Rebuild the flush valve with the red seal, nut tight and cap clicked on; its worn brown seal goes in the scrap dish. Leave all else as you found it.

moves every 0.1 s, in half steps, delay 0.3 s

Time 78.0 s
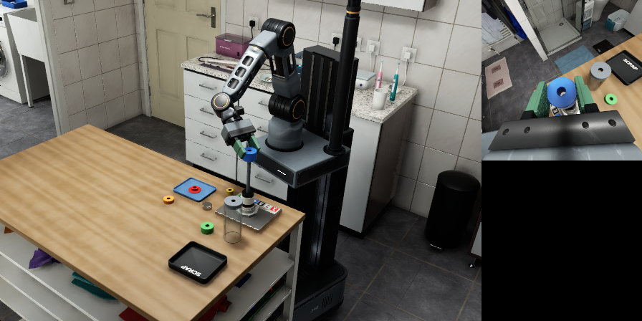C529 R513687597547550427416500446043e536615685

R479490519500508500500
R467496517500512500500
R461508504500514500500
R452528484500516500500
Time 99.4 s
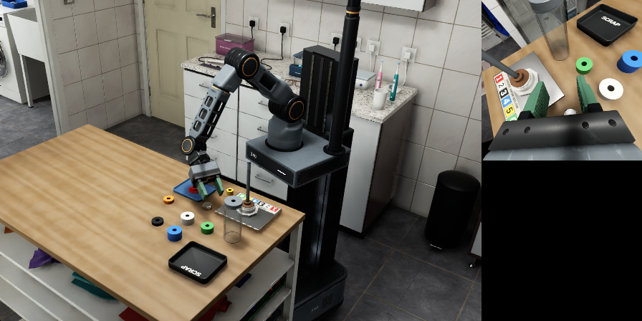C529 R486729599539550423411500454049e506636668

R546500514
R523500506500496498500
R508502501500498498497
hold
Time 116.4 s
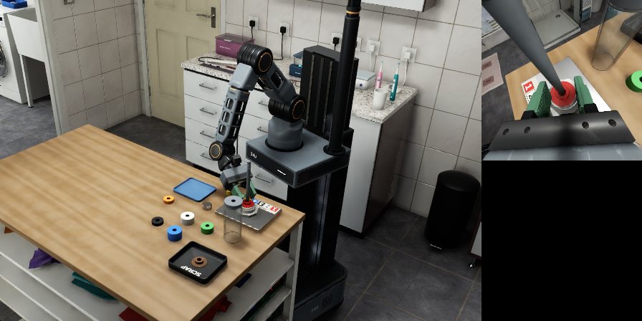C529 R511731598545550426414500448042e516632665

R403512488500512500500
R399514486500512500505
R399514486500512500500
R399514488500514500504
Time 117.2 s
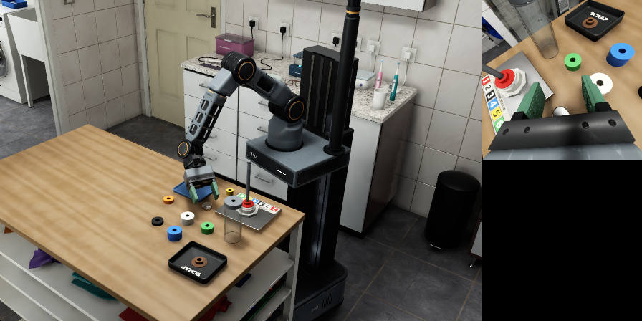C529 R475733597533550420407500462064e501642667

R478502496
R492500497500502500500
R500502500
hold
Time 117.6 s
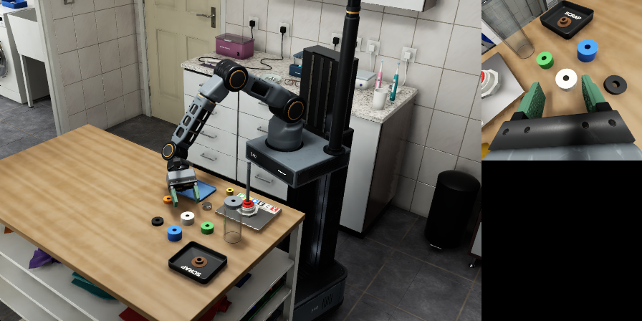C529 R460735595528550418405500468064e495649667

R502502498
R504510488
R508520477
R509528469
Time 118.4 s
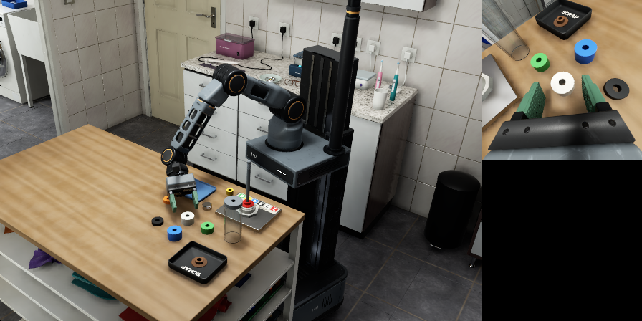C529 R461739590527550418405500469064e495652664

R501504494
hold
hold
hold
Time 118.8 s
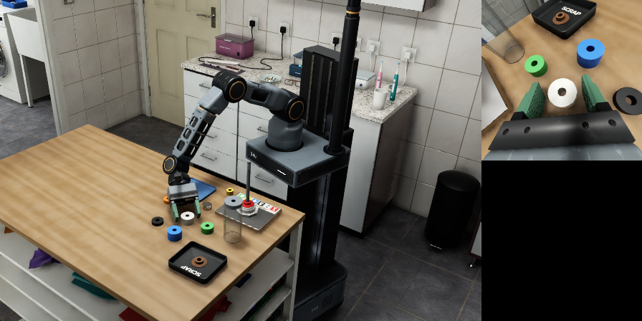C529 R463743585527550418405500469064e495656660

hold
hold
hold
R504482503500500500493
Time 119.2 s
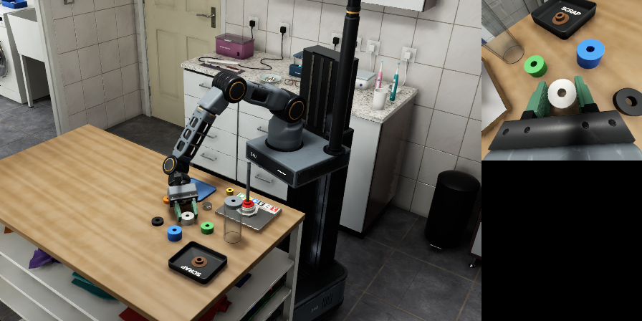C529 R463743585527550418405500469042e495656660

R508460503500500500504
R525442508500496500500
R544434515500494500500
R559424522500492500500
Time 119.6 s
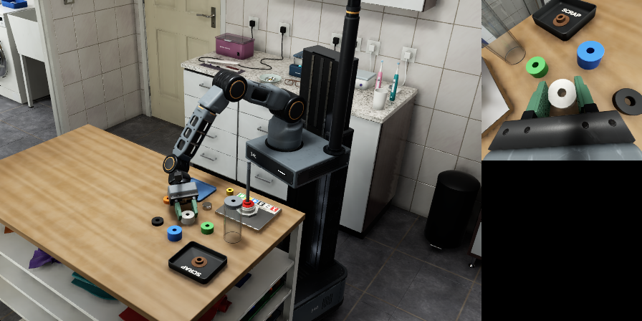C529 R463741585527550418405500469042e495655661

R567418525500490500500
R571416526500488500500
R571416526500488500500
R571418526500490500500
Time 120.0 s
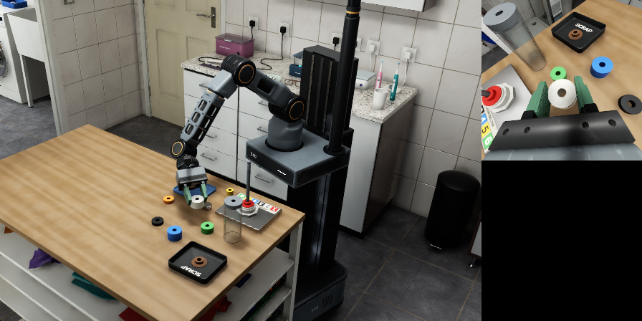C529 R473726589530550419406500465042e502643664

R571418526500490498500
R571416526500488498500
R569416525500488500500
R569416525500490500500
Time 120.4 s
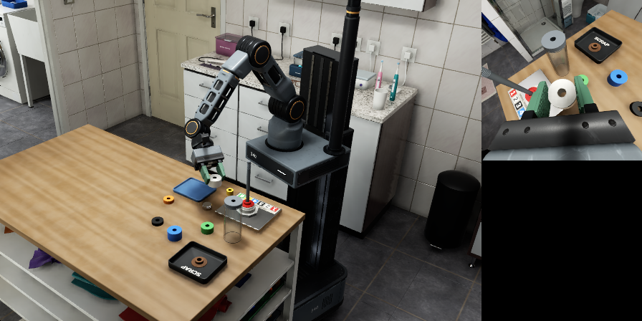C529 R487709595536550421409500459042e515628672

R567422523500490500500
R556436515500492498500
R546452505500492498500
R537472486500494500500
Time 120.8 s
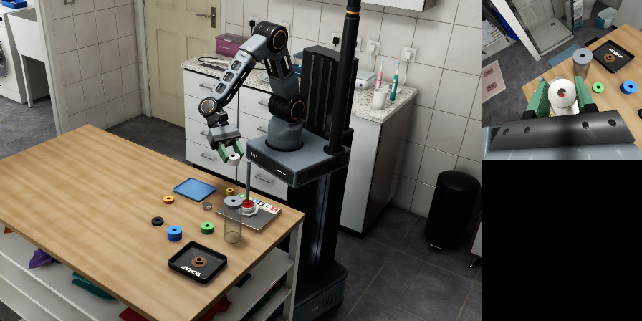C529 R502692600541550424412500452042e530618683

R529490472500494500500
R521508473
R511524484
R503526492
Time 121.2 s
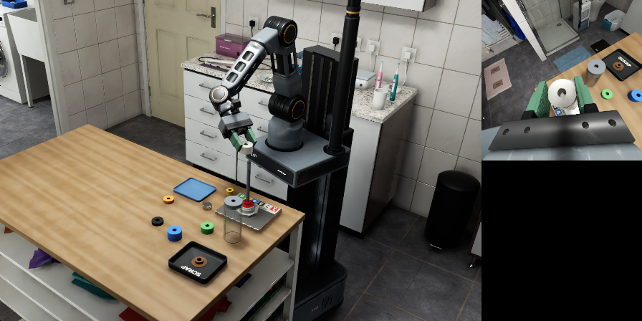C529 R511683600545550426415500448042e539614689

R500524498
R500520500
R500518500
R500516500
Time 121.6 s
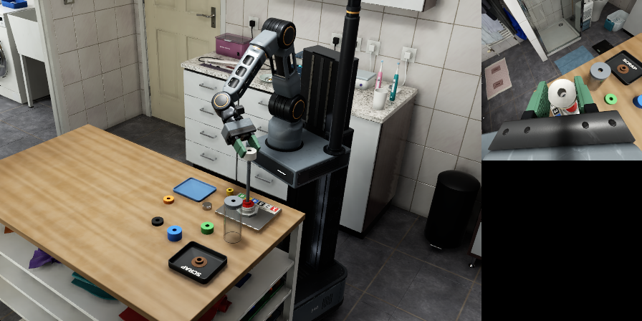C529 R513687597546550427415500447042e537615686

R500514500
hold
hold
R500500500
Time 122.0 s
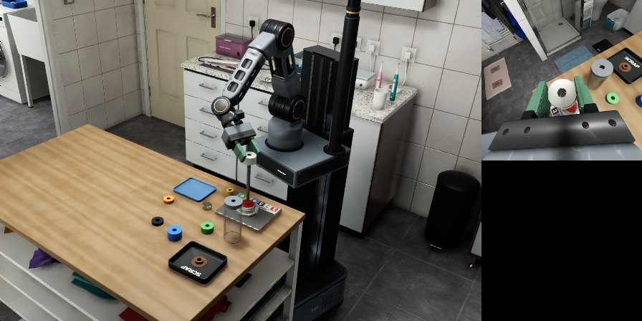C529 R514691597546550427415500447042e536616684

hold
R500504500
R500520500
R500540500
R500564500
R500582500
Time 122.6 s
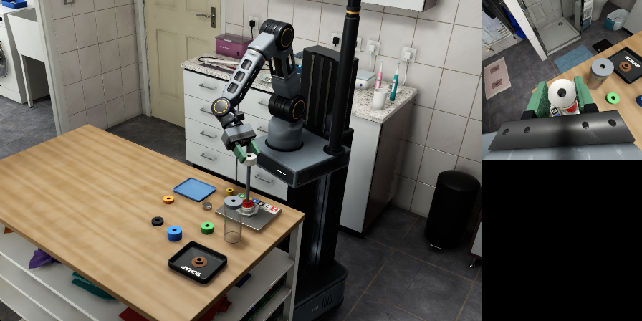C529 R513692597546550427415500447042e535616684

R500590500
R498590500
R500586502
R500580502
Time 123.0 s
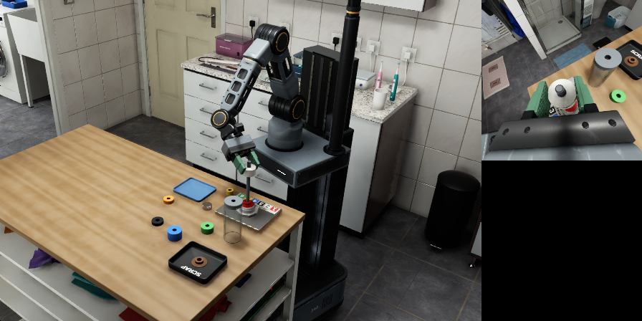C529 R513704597546550427415500447042e530619678

R500562502
R500540500
R500524500
R500514500500500500523
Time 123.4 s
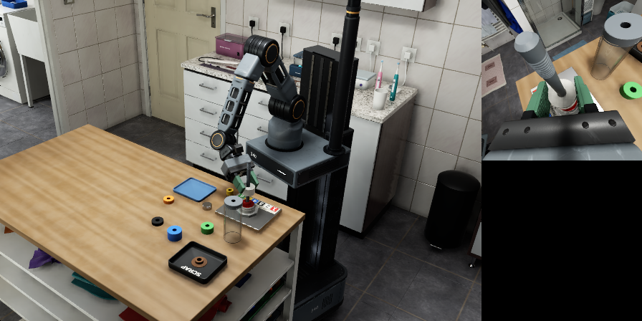C529 R513723597546550427415500447042e521627668

hold
R500502500
hold
R500500500
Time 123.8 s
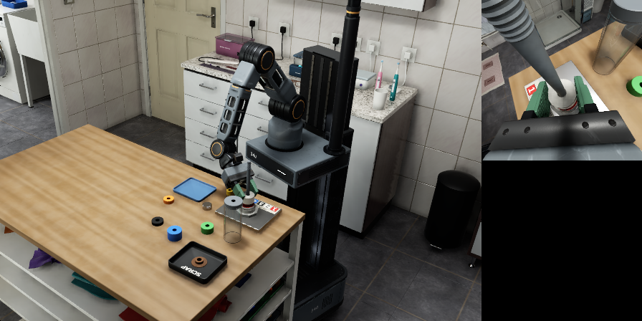C529 R513729597546550427415500447042e518631664

hold
hold
hold
R490500515500502500500
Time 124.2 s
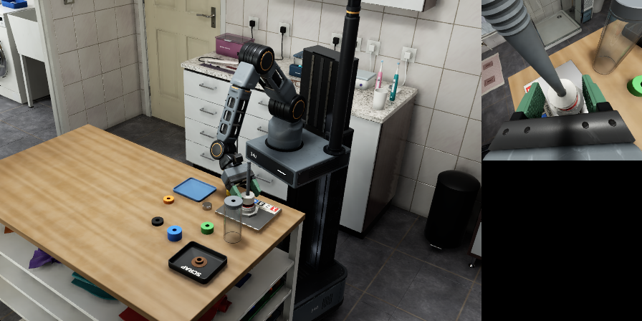C529 R513729597546550427415500447065e517631664

R475500528500504500500
R455500537500508500500
R439502537500510500500
R421504524500512500500
R406506507500512500497
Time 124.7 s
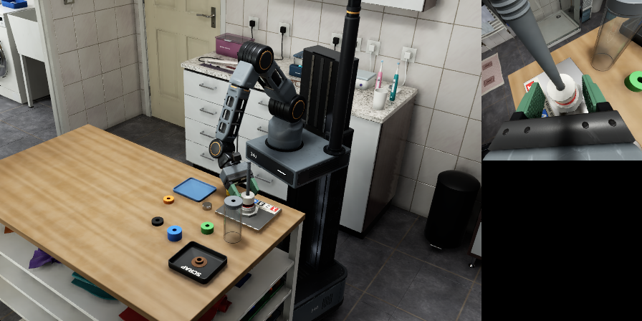C529 R511729599545550426414500448065e516631666

R398508491500514500500
R397510483500514500500
R396510479500514500500
R396508479500514502500
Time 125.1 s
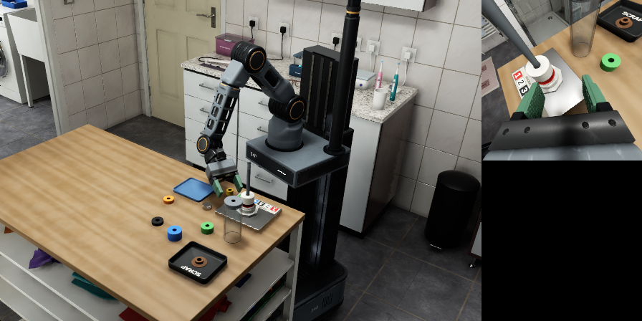C529 R495730604539550422411500455065e509633670

R396508479500514502500
R396508479500514500500
R394510479500514500500
R396508479500514500497
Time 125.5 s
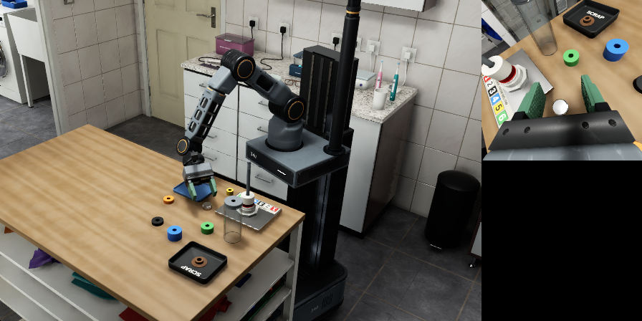C529 R473732600532550419407500464062e501641669

R402508480500514502500
R412506482500512502500
R431506487500510500500
R453504490
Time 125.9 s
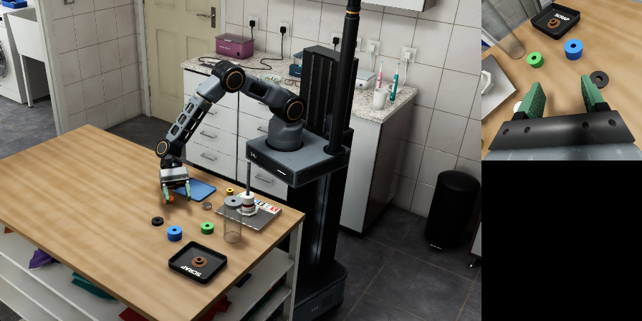C529 R451734596524550417404501473062e493651668

R479502493500504500500
R494500497
hold
hold
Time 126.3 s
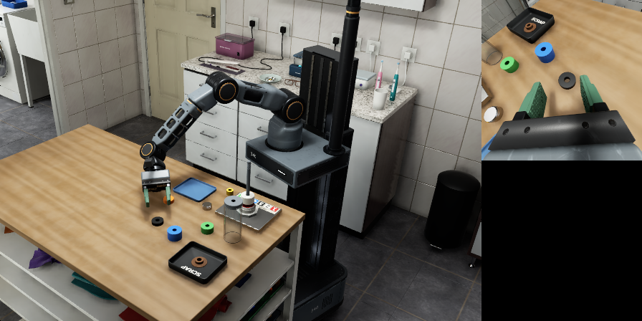C529 R436735593518550415402500479059e488661668

R502510486
R504522474
R505530466
R505530466
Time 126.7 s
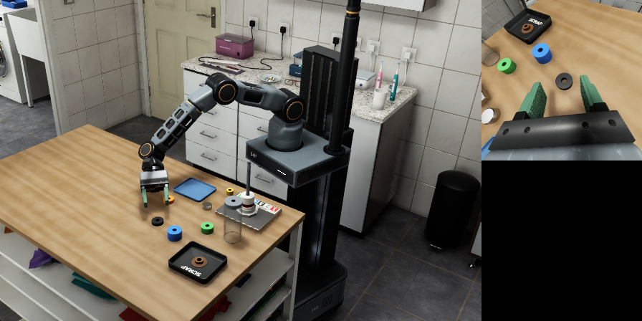C529 R436735593518550415402500480059e487661668

R507528469
R506522475500500502472
R503514484
hold
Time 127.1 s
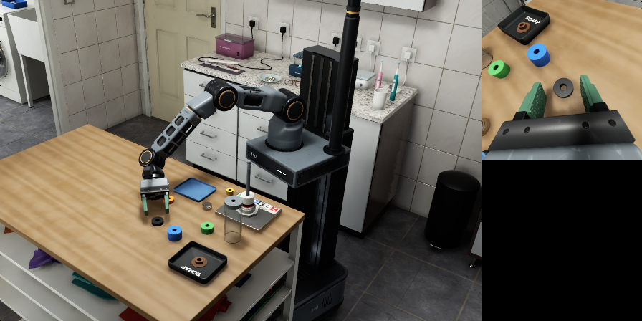C529 R437740586518550415402500480059e487667664

hold
hold
hold
hold
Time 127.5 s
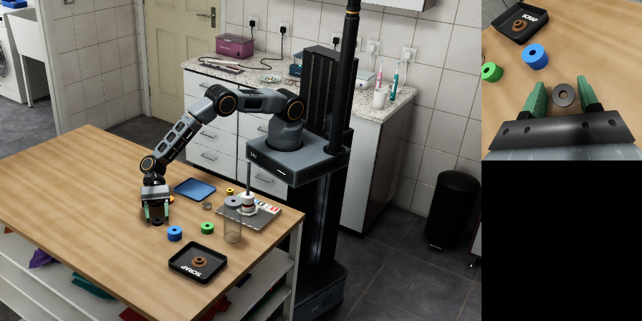C529 R438744583517550415402500480047e487670662

hold
R500478500500500500493
R502458500500498500504
R508450501
R518454503500496498500
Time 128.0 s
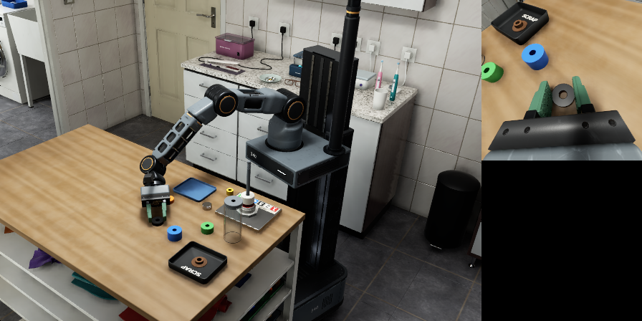C529 R438744583517550415402500480036e487670662

R541452507500492500500
R565448511500490500500
R583442514500488500500
R591438515500488500500
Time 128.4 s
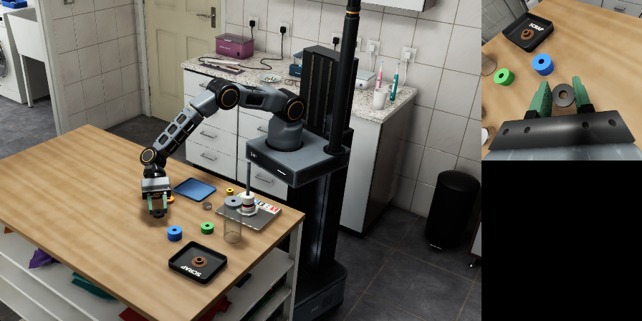C529 R439734583519550415402500479036e489663663

R595436515500486500500
R595434515500486498500
R594434517500486498500
R594436517500486500500
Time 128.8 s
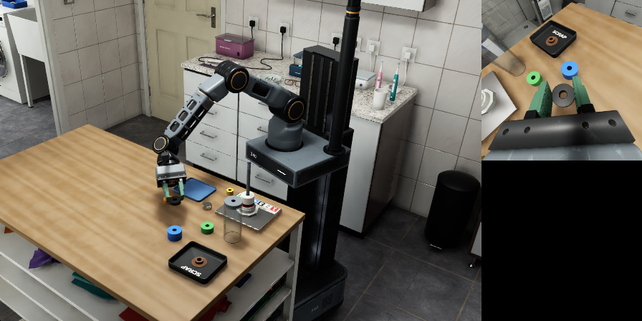C529 R455723586524550417404499471036e498647665

R594434517500486500500
R595434515500486500500
R595434515500488498500
R595436515500488498500
